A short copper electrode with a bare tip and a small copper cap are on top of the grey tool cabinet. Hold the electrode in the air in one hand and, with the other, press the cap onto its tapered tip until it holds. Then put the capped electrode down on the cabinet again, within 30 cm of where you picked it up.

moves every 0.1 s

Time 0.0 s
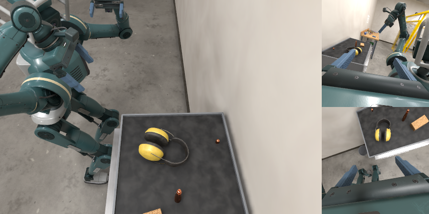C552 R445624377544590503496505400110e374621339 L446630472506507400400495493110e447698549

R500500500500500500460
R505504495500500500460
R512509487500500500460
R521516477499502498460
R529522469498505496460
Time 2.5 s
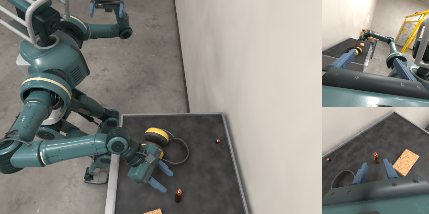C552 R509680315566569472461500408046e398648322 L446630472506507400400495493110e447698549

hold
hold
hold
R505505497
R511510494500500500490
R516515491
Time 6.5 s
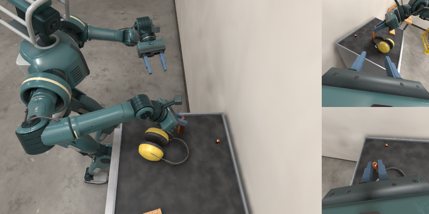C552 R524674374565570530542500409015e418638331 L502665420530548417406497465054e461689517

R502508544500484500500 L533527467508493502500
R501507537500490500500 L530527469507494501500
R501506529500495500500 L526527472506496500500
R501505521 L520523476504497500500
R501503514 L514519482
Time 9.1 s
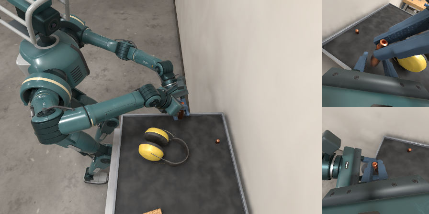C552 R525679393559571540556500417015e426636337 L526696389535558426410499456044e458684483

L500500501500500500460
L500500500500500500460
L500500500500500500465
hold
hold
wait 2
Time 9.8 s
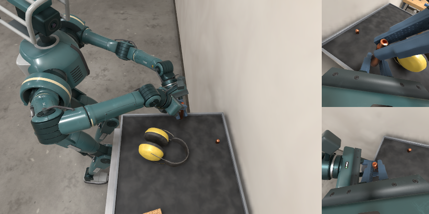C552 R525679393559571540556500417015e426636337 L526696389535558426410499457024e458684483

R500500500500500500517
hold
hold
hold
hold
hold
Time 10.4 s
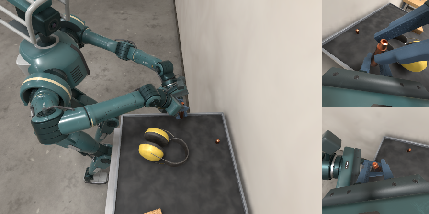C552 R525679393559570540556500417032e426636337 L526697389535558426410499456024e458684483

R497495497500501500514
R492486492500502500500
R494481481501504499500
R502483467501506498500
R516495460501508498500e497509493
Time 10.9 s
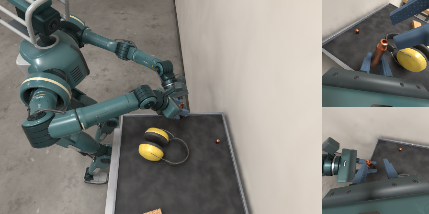C552 R525672383563569536550500413046e422636334 L526696389535558426410499457024e458684483

R528511463501509498500e509511499
R536524469501510498500e518511504
R538530474500510497500
R537531479500509497500
R534532483501508497500
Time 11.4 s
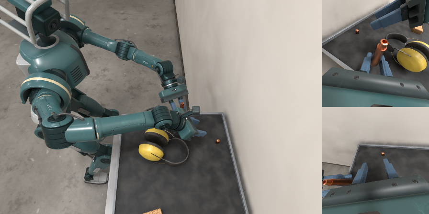C552 R543685369570566526535500406046e430641337 L526696389535558426410499456024e458684483

R529529488501507498500
R523525492500505498500
R517518497
R510512500
R505506500
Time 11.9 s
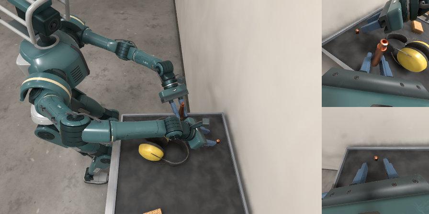C552 R553695366573564523530500404046e439647341 L526696389535558426410499457024e458684483

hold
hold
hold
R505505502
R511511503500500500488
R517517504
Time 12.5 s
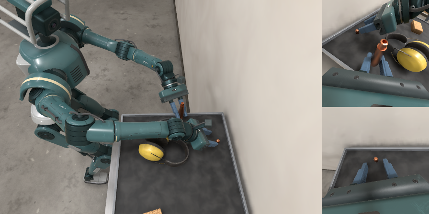C552 R556698367573564523530500404040e442649343 L526696389535558426410499456024e458684483

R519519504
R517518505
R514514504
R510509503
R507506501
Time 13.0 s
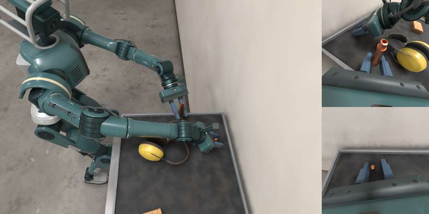C552 R564706369573564523530500405034e450652351 L526696389535558426410499456024e458684483

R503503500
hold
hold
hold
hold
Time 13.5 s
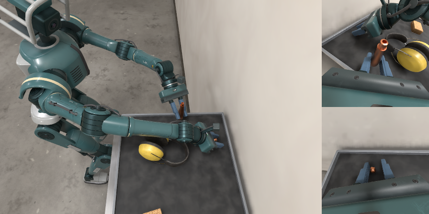C552 R564706369573564523530500404034e451652353 L526696389535558426410499457024e458684483

R499500505500500500466
R498500509
R498499508
hold
hold
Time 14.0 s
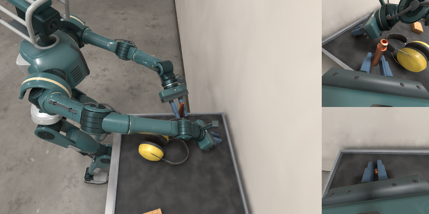C552 R563706372573564523529500404013e451650353 L526696389535558426410499457024e458684483

R499501500
hold
hold
hold
R500500500
R500500500500500500540 L500500500
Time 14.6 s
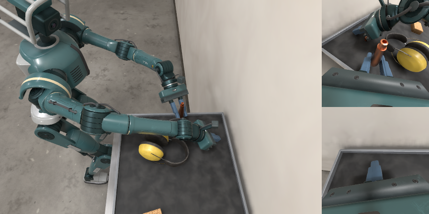C552 R563706372573564523530500404000e451650353 L526696389535558426410499457024e458684483

R497494499500500501540
R493485498499499503540
R485476497498497506534
R476472496497496509500
R469476494496496511500
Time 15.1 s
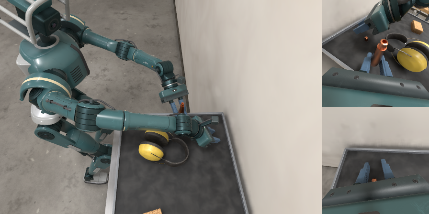C552 R557698370567570523533500406039e447643352 L526697389535558426410499457024e458684483

R466484494496496511500
R468493495497497509500
R474499496498498506500
R481501497499499504500
R488501498
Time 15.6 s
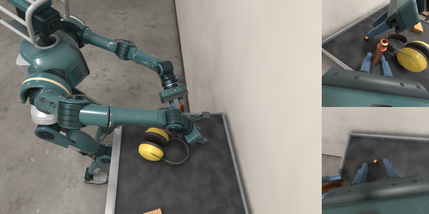C552 R543694368556579522537500407046e439635348 L526697389535558426410499457024e458684483

R494501499
hold
hold
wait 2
R504506502
R508512504500499500488
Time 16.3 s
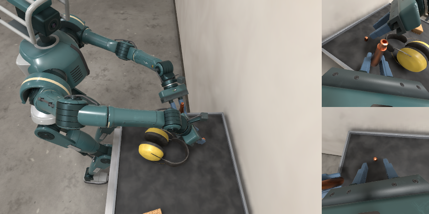C552 R542696368556580523537500407046e439635348 L526696389535558426410499456024e458684483

R512519506
R513521506500500500500
R512519505
R510515504
R507511503
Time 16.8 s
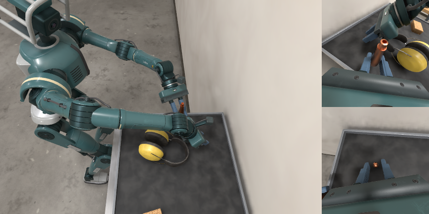C552 R548705371555580523538500407034e446641351 L526697389535558426410499456024e458684483

R504507502
R502503501
hold
hold
hold
R500499500500500500466
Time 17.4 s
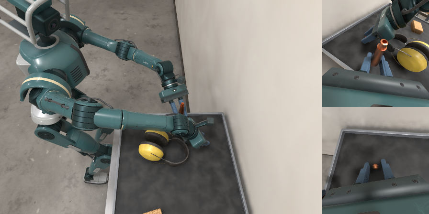C552 R549706371556580523538500407032e447642352 L526697389535558426410499457024e458684483

hold
hold
hold
hold
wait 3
R498488501500499500500
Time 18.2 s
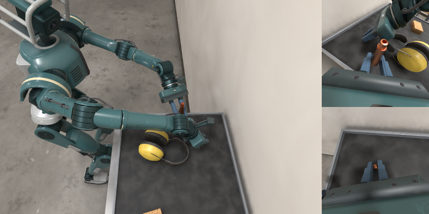C552 R549706371555580523538500407015e447642352 L526697389535558426410499457024e458684483

R495475502500497500500
R488462504500493500500
R481456506500490500500
R474454509500488500500
R470457512500488501500
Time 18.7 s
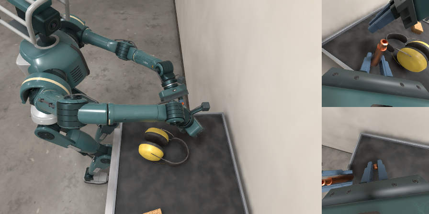C552 R540686374552580531551500414015e439635349 L526697389535558426410499457024e458684483

R466460514500488501500
R464462516501488500500
R464468519501488500500
R468473522500489501500
R479484523500492501500
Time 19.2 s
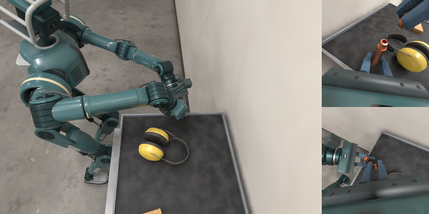C552 R523669383545580540567499426015e426627343 L526697389535558426410499457024e458684483

R490493523
R498500517500498500500
R502502510500499500500
R503502504
hold
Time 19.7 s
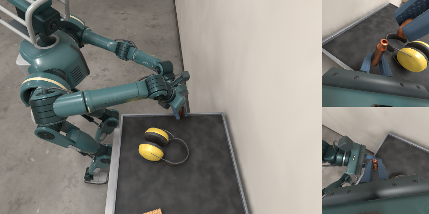C552 R522669389543580542569500428015e426626345 L526697389535558426410499457024e458684483

hold
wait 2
R502500503503500497500
R504501506507500494500
R506502507509500492500
R506503507508500493500
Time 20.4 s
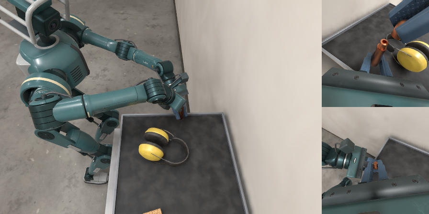C552 R524669391548573548569501428015e426628342 L526697389535558426410499457024e458684483

R504504506505500495500
R502505504
R501504502
R501504502
R502503502499500501500
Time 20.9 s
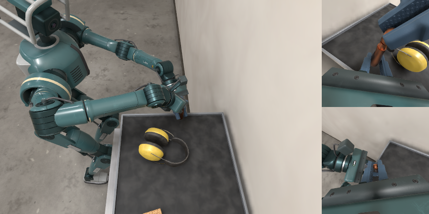C552 R525671393552569551569501428015e426631341 L526697389535558426410499457024e458684483

R502502502497500503500
R501501502494500506500
R501502501493500507500
R500503501494500507500e510497511
R500504500495500506500
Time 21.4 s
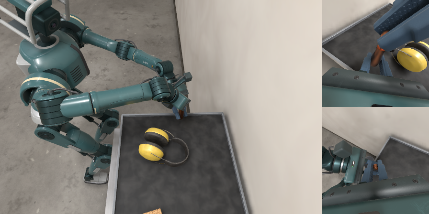C552 R526673394544578544569501428015e430628346 L526697389535558426410499456024e458684483

R500503500e506503502
R500503500e503505498
R499502500500500500500e501504497
hold
hold
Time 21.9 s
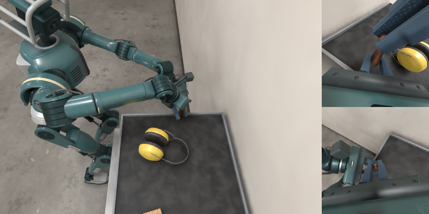C552 R526674394542580542569501428015e432629347 L526697389535558426410499457024e458684483

hold
R500503500
R500505500
R500507500
R500509500
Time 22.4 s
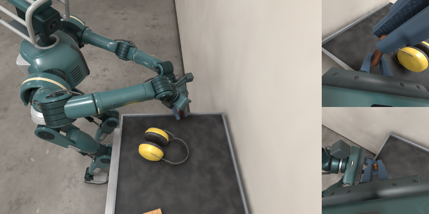C552 R526674394543580542569501428015e432629346 L526697389535558427410499456024e458684483

R499510500
R499511500
hold
R499510500
hold
hold
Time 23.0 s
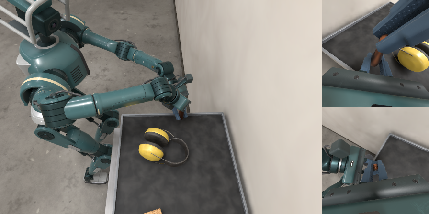C552 R526675394543580542569501428015e431629346 L526698389535558426410499456024e458685483

R499506500
R499502500
R499499500
R500497501
R500497501
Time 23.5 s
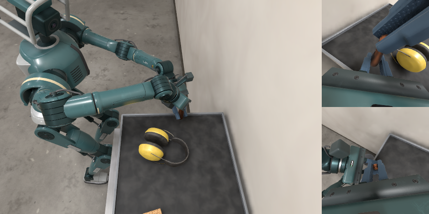C552 R525673394542580542570501428015e431629346 L526696388535557426410499457024e458684483

R500497501
hold
hold
hold
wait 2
L500502500501500500519
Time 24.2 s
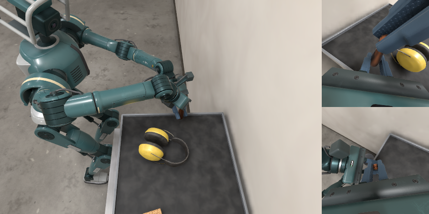C552 R525673394542581542570501428015e432629347 L526696389535557426410499457024e458684483

hold
hold
hold
L497495506500500500528
L493487516
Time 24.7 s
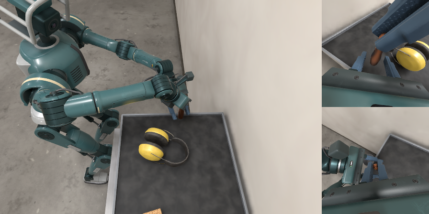C552 R526673394542580542569501428015e432629347 L525695390535558426410499457056e458684484

R501496498500501500500 L489479526
R503490494500502500500 L486474532
R508486486500506500500 L485472532
R513488476499511500500 L486474529500500500500
R517492466499516500500 L488477524
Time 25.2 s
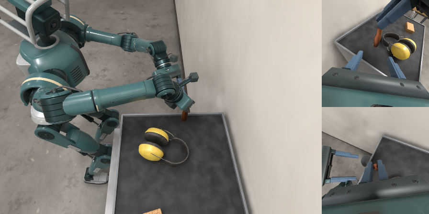C552 R530669387546581536561501421015e432627348 L518682405535558426410499456071e462685501

R520497461499518500500e504504500 L492482518
R522502459500519500500e507508498 L495488511
R521508459500520500500e508507500
R520512460499520499500 L499499501
R519515461499520499500
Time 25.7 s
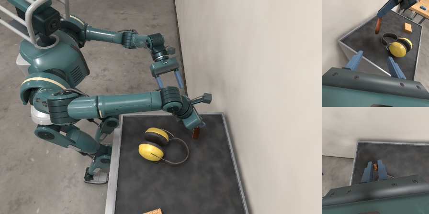C552 R541672366556581518530501405015e435630349 L516678409535558426410499457071e462684505

R517518465499519500500
R515522470499518500500
R511523478499514500500e509511501
R506522485499509500500e506513496
R503517492500504500500e503509496
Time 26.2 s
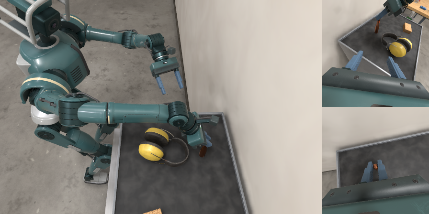C552 R547683353558581503505500400015e440635350 L516678409535558426410499457071e462684505

R501511498
R500505500
R499502500
hold
hold
R500500500500500500500
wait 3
R500499500
hold
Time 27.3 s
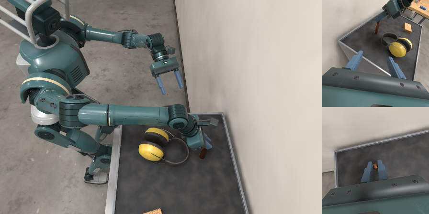C552 R547685353559581503505500400015e440635349 L516678409535558426410499457071e462684505

hold
L500500500
R500500500500500500519
hold
hold
hold
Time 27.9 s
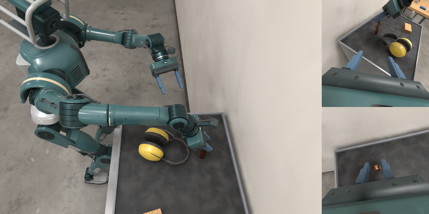C552 R547685353559581503505500400034e440636349 L516678409535558426410499457071e462684505

R498499500500500500526
R494492500
R488484499
R482473499
R478465499
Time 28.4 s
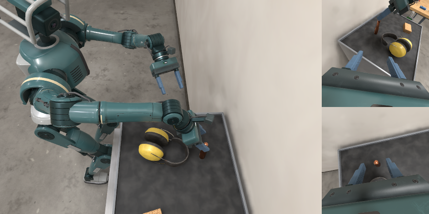C552 R541677353559581503505500400060e436632348 L516678409535558426410499457071e462684505

R478460499
R479462499
R481465499
R484469499
R488476500
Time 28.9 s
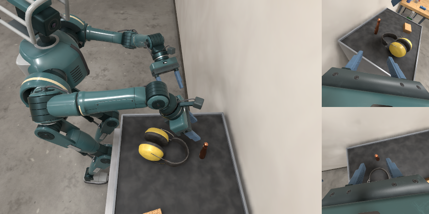C552 R531658352559581503505500400060e426624346 L516678409535558426410499457071e462684505

R492482500
R496491500
hold
hold
hold
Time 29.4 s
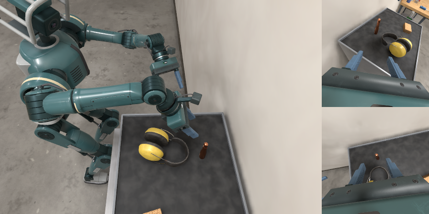C552 R530655352559581503505500400060e424623346 L516678409535558426410499457071e462684505

hold
hold
hold
hold
hold
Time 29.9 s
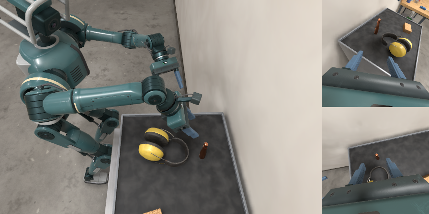C552 R530655352559581503505500400060e424623346 L516678409535558426410499457071e462684505

done
